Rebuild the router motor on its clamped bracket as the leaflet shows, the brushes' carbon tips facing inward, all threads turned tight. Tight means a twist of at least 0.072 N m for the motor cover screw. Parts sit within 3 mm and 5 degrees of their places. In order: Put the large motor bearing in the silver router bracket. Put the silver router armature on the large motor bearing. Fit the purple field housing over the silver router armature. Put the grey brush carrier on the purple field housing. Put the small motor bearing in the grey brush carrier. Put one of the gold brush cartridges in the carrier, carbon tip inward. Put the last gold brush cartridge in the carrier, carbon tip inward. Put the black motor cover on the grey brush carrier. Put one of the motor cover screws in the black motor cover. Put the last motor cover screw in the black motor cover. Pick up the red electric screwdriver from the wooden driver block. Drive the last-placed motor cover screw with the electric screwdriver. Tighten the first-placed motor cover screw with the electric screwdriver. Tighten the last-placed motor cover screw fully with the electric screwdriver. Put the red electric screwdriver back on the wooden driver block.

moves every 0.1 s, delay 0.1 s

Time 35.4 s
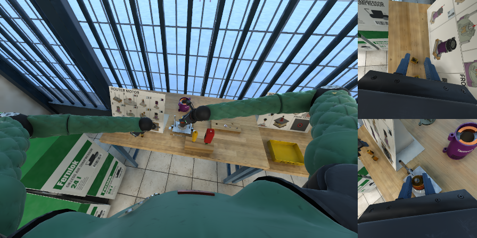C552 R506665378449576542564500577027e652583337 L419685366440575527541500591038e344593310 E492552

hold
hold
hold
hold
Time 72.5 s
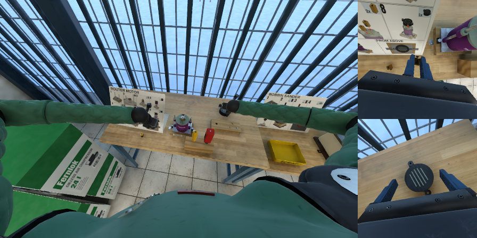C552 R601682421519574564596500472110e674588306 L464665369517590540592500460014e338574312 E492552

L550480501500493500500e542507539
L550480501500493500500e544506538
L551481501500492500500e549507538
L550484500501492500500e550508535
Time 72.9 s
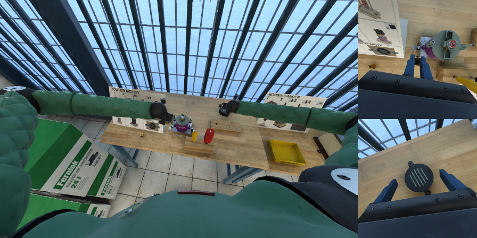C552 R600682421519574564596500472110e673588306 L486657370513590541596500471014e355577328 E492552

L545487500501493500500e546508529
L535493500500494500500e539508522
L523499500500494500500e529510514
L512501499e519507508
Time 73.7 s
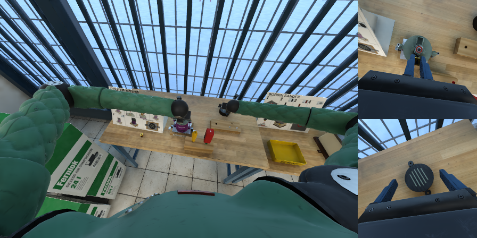C552 R600682420519574564596500472110e673588306 L506654370508590543599500483014e378581342 E492552

L500504500
L500508502
L500509501
L499507500
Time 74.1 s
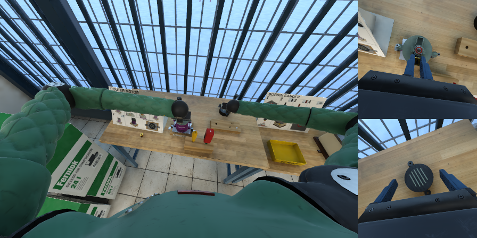C552 R600682421519574564596500472110e673588306 L506657371508590543599500483014e378582342 E492552

L499506499
L499506499
hold
hold
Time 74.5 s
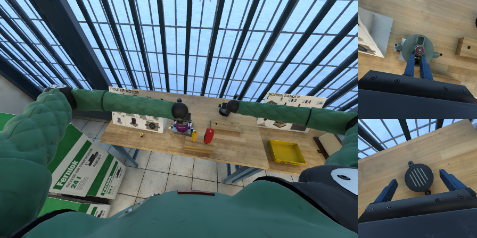C552 R600682421519574564596500472110e673588306 L506660371508590543599500483014e378585341 E492552

hold
L499500499500500500510
hold
hold
hold
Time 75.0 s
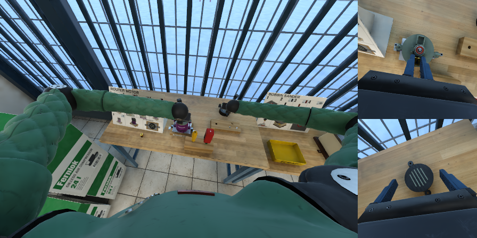C552 R600682421519574564596500472110e673588306 L506660371508590543599500483024e378585341 E492552

hold
hold
hold
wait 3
L499490496
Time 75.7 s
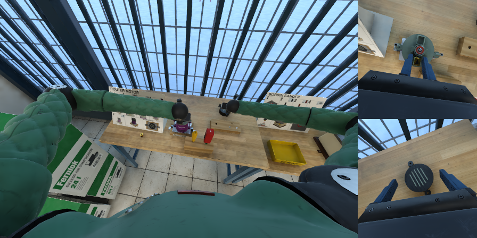C552 R600682421519574564596500472110e673588306 L506660371508590543599500483024e378585341 E492552

L497483493e500489503
L491481492500499500500e495489500
L484484493500497500500e489492496
L472493494500496500500e479496489
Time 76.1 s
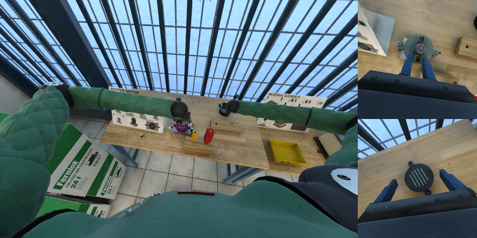C552 R600682420519574564596500472110e673588305 L505656370508590543599500483024e376581341 E492552

L460504494500496500514e470501481
L453512494500496500500e465503476
L450515494500496500500e464503473
L451517494500496500500e464503471
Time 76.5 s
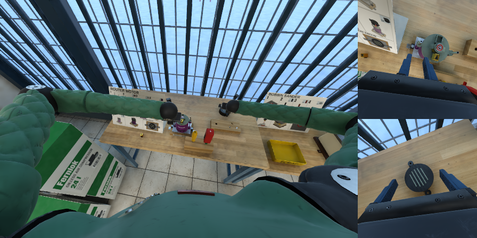C552 R600682421519574564596500472110e673588306 L489656367505590543599500490038e363580333 E492552

L450520494500496500500e466504469
L452520493500496500500e468504469
L452521493500496500500e470503469
L453521494500496500500e472502469
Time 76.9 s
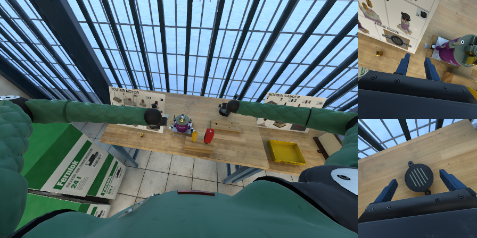C552 R600682421519574564596500472110e673588306 L468664365502590543600500496038e347582319 E492552

L451523494500496501500e472503467
L451524494501496501500e475502468
L455524494501496500500e479502471
L459523494500496500500e482502474
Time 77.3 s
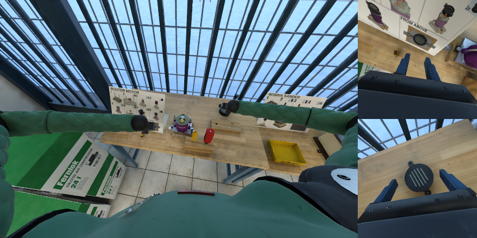C552 R601682421519574564596500472110e674588306 L448674363499590544600500501038e335582305 E492552

L466521495500496500500e488504480
L477516497500497500500
L487512498500498500500
L494506499
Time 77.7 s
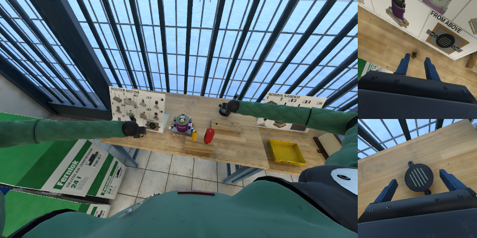C552 R601682421519574564596500472110e674588306 L434684362497590544600500507038e328583295 E492552

hold
hold
hold
L499504501500499500500
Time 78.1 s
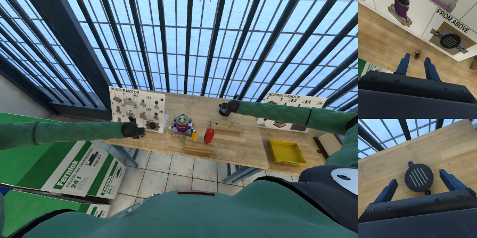C552 R601682421519574564596500472110e674588306 L432686362496590544600500508038e328584293 E492552

L498511504500498500500
L499515505500498500500
L499516505500498500500e508509508
L498513504e507505508
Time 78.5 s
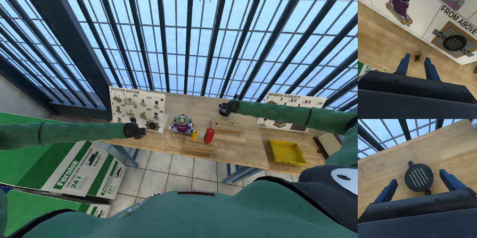C552 R601682421519574564596500472110e674588306 L432691364495590543599500510038e329587295 E492552

L499509503
L499505501
hold
hold
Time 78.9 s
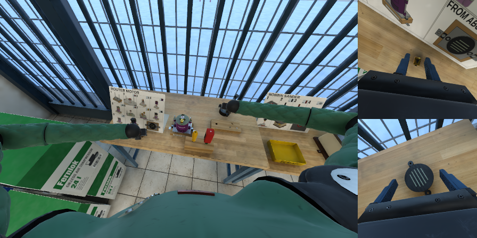C552 R601682421519574564596500472110e674588306 L432695365495590543599500511038e331589296 E492552

L500499499501500500462
hold
hold
hold
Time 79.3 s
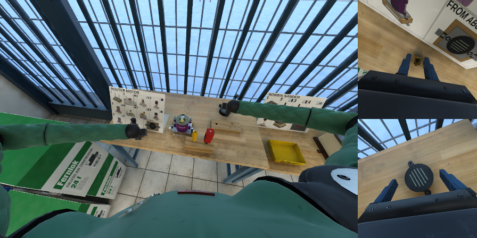C552 R601682421519574564596500472110e674588306 L432695365495590544599500511022e331589296 E492552

hold
hold
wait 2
L500490499
L501480499
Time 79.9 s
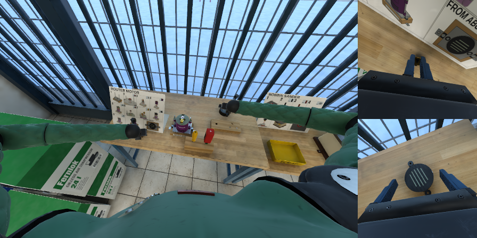C552 R601682421519574564596500472110e674588306 L432695365495590544599500511014e331589296 E492552

L508469501500501499500e500485508
L515462504500503500500
L525459506499503500500
L532460508499503500500e515488527
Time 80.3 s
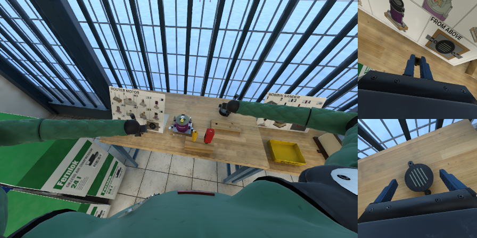C552 R601682421519574564596500472110e674588306 L436683366496590544600500509014e331583298 E492552

L536461510500504500500e519488531
L538464510500504500500e522490532
L541465510500504500500e526492534
L541468510501504500500e529491535
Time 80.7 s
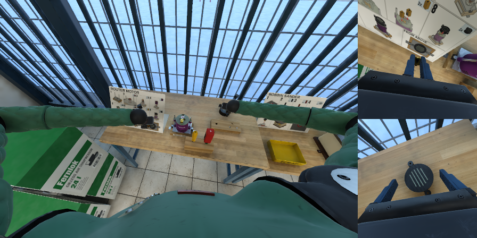C552 R601682421519575564596500472110e674588306 L451666370498590544600500504014e337578309 E492552

L543470511501504500500e531490536
L545472512500504500500e533493535
L547474512500504499500e537493535
L546477511500504500500
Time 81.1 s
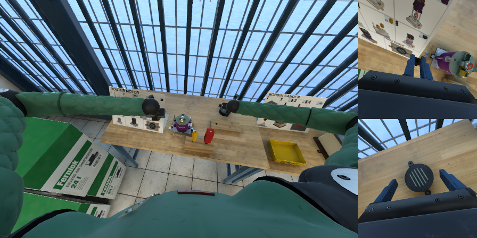C552 R601682421519574564596500472110e674588306 L470654376501590544600500498014e350574324 E492552

L548479513500505500500
L550483512500505499500e544498531
L549491512501505499500e543500528
L546498512501505500500e543503525
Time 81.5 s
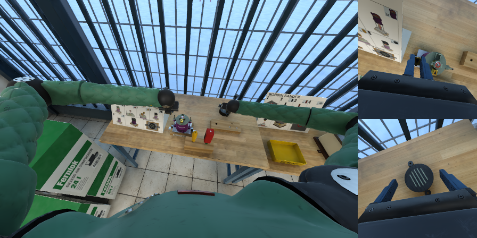C552 R600682421519574564596500472110e673588306 L491646381504590543600500491014e366572337 E492552

L536510509500504500500
L526519506500504499500
L512520502
L504516500
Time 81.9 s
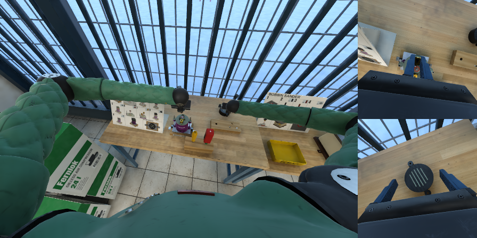C552 R600682420519575564596500472110e672588305 L507650385507590543599500485014e380575344 E492552

L500507499501501500500
hold
hold
L500499498
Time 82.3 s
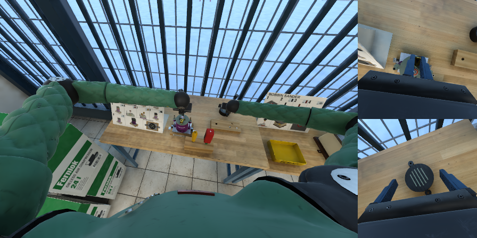C552 R600682420519574564596500472110e673588305 L508654386508590544599500483014e382578344 E492552

hold
hold
L498503497
L498507495500499500500
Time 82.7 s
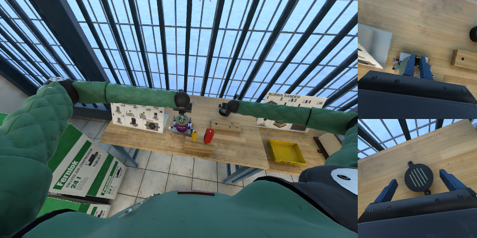C552 R600682420519574564596500472110e673588305 L508654386508590544599500483014e382578345 E492552

L498509495
L499507497e505505501
L499507499e505502502
L500505499e504504501
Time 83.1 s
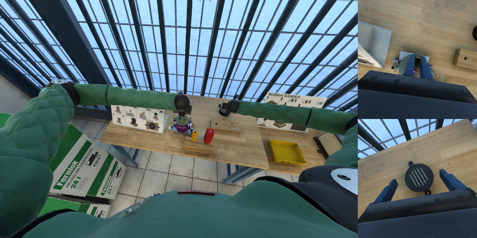C552 R600682420519574564596500472110e673588305 L508658385507590544599500484014e382581344 E492552

L500502499e504504501
L499500499
hold
hold
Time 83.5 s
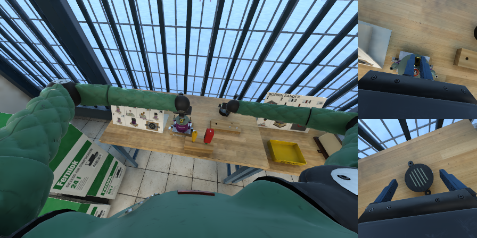C552 R600682420519574564596500472110e673588306 L508660385507590544599500484014e383581344 E492552

L499500499500500500510
hold
hold
hold
hold
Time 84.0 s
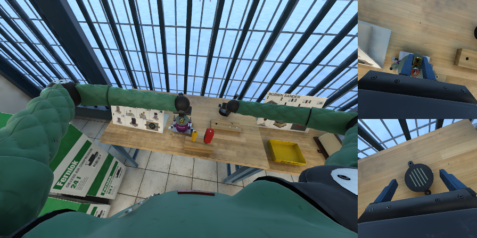C552 R600682420519574564596500472110e673588306 L508660385507590544599500484024e383581344 E492552

hold
R500506501 L498490495
R501514504 L499480491
R502518507 L504472485501501500500
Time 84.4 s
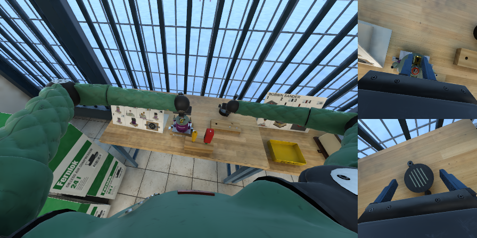C552 R600684421519574564596500472110e673589306 L508658384507590544599500484024e382580344 E492552

R502519507 L510468477503501500540e506488506
R501516506 L517469467505501499540e512491508
R501511504501500500460 L521472460506502499540e518495509
R500505502501500500460 L524476454505502499540e524500510
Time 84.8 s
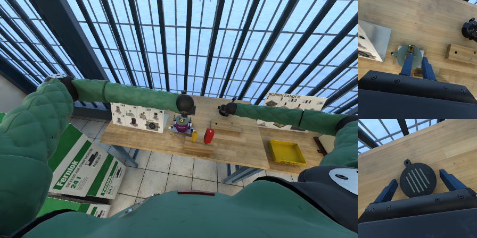C552 R601692424519574564596500472110e670593308 L514645373509587548598500482034e384576346 E492552

R500500499500500500460 L525480454505501499527e528503511
L525484453505501499500e532507511
L525487453505502499500e536509510
R498498499500500500460 L526491452506502499500e540512510
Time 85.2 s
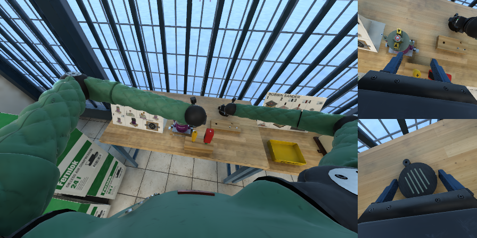C552 R601693425519574564596500472094e669594308 L524637353511583555598500480072e395576351 E492552

R499498499500500500490 L526496452506502499500e544513509
R499498499500500500490 L525504453505502499500e549501511
R499498499500500500490 L524511455505501499500e558481515
L518520466505501499500e552478512
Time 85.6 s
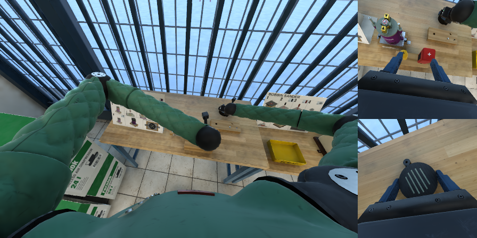C552 R601694425519574564596500472092e669594308 L536637333514578561597500477072e415580355 E492552

L513527475504501499500e542485507
L505525487e528488503
L501519494e514493502
L499509498500501500500
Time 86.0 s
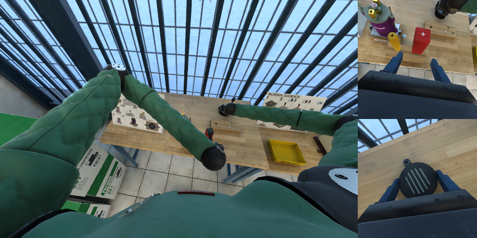C552 R600694425519574564596500472092e668594309 L540648324516574565597500476072e434572359 E492552

hold
hold
L500499498
hold
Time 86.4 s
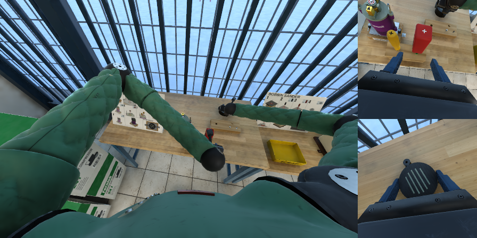C552 R601693425519574564596500472092e669594309 L541649324516574565597500476072e436572359 E492552

hold
R499489499500499500500
R496478498500497500500e502491502
R486468494500492500500e505486500
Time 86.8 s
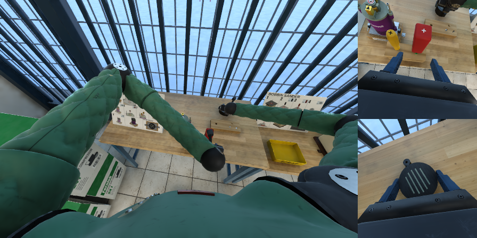C552 R601691425518574564596500473092e669593308 L540650324516574565597500476072e435572359 E492552

R475463488500487500500e507484498
R466463484501484500500e506486498
R459464481500483500500e504488500
R456466479500483500500e501491502
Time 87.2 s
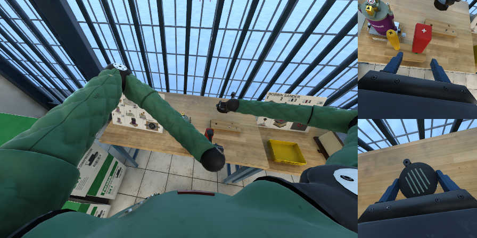C552 R589676420505574567600500492092e673586306 L540650324516574565597500475072e435572359 E492552

R454469478500483500500e500493503
R452470477500483500500e498494506
R453473477500484500500e497496508
R452474477500483501500e496496509
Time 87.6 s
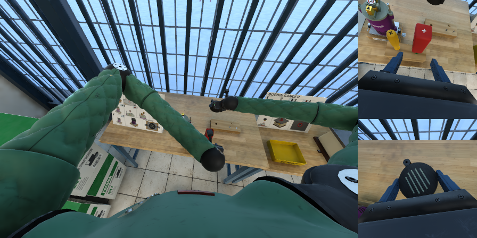C552 R570664411489574566599499517092e674582307 L541650324516574565597500476072e436572359 E492552

R450475476500483501500
R450476475500483500500
R451478475500483500500
R451479475500483500500e489499518
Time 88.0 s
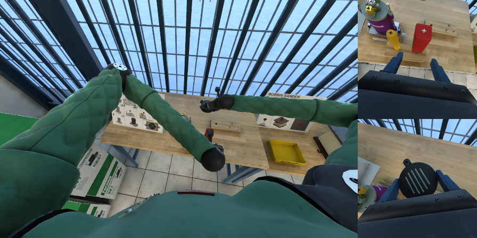C552 R549654401473574561591500541092e672581310 L541650324516574565597500476072e436572359 E492552

R449479474500482500500e487498521
R449481474499482500500e485500522
R450484473499481500500e483500523
R449487473500481500500e481501525
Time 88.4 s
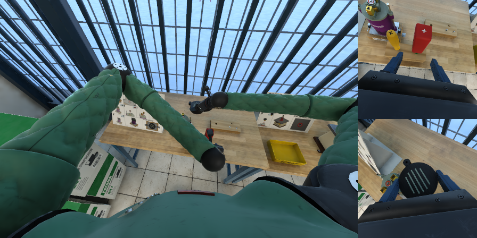C552 R527646390457575551577500564092e667580318 L541650324516574565597500476072e436572359 E492552

R453492475500482501500e480502524
R458499477500482500500
R469505482500485500500
R480509487500489500500
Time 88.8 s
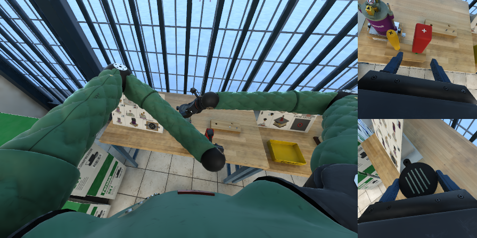C552 R508644380445574538557500582092e659581328 L541650324516574565597500476072e436572359 E492552

R490510493500493500500
R496506496500496500500
hold
hold
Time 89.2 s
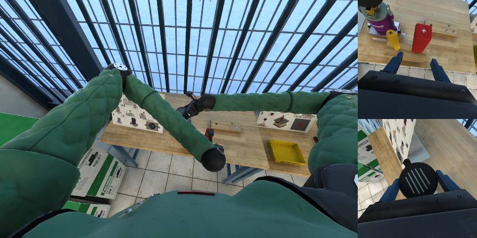C552 R505648378442574533549500587092e656583331 L541650324516574565597500476072e436572359 E492552

hold
R498504499
R498509499
R499510499500500501500e497503501
R499510499
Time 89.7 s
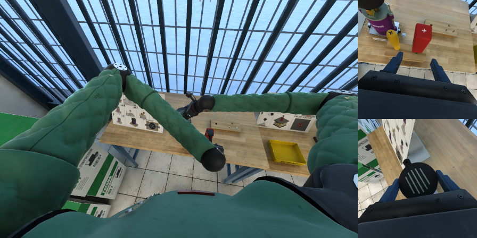C552 R504650378442574533549500587092e656584331 L541650324516574565597500475072e436572359 E492552

R499513498500500500500
R499516498
R499513499
R499508499
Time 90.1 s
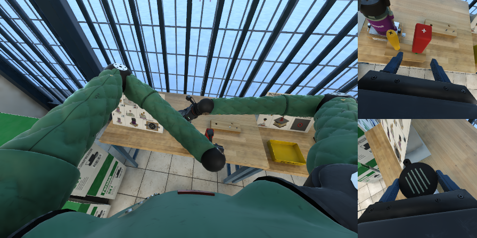C552 R504656378441574532549501587092e655587331 L541650324516574565597500475072e436572359 E492552

R499504498
hold
hold
R499500499500500500515
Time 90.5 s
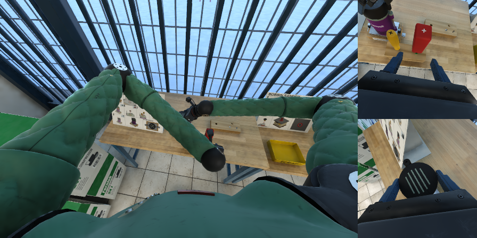C552 R504659378441574533549500587092e655588330 L541650324516574565597500475072e436572359 E492552

hold
hold
hold
hold
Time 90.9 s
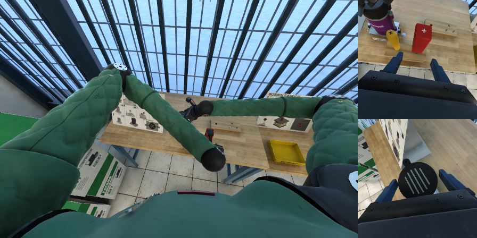C552 R504659378441574533549500587107e655588330 L541650324516574565597500476072e436572359 E492552

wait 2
R502490497
R506481495e507487498
R512475495500503500500e512483494
R519474496500506499500
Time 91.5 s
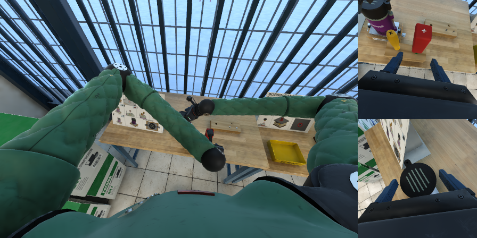C552 R506655377441574533549500587107e657586329 L541650324516574565597500475072e436572359 E492552

R531480497500509499500
R543490498500512499460
R552498499500513500460e530486463
R556503499500513500460
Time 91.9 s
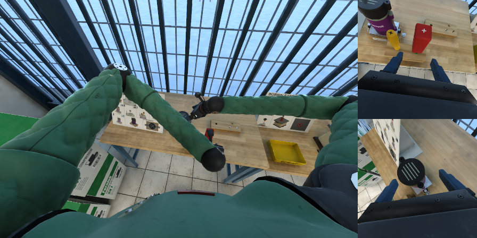C552 R519648376447575540560500580107e666581320 L541650324516574565597500475072e436572359 E492552

R556507499499513499460
R554509499499512499460 L498499499
R553511500500512499460
R553513499500512499480e519484466
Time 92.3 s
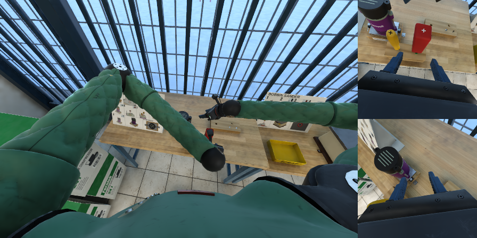C552 R543650377455575548574501567046e678574302 L541650324516574565597500475072e435572359 E492552

R553514498500511500500e516483468
R554516498500512500500e514485469
R552519498499512499500
R553522499499512499500
